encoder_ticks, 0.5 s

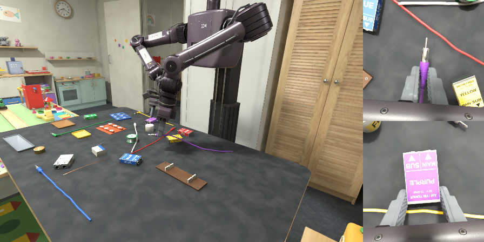R joints 75 45 -127 122 -34 -46 -52, 337 -129 19, 32 11 -94, 33 -94 0, 44. L joints 90 48 -118 101 -51 -9 102, 486 199 77, 16 -12 -98, -63 -78 -1, 11. Torso joints 822. Base. Camera 863 862 402, -56 -76 -33, -81 58 3
2906,2560,606,3435,1667,1519,1453,44,3067,2591,704,3200,1473,1949,3203,11,822,0,0,2048

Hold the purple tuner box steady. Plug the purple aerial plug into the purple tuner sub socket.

2905,2589,607,3439,1696,1541,1370,34,3251,2547,733,3286,1306,2110,3005,0,821,0,0,2048
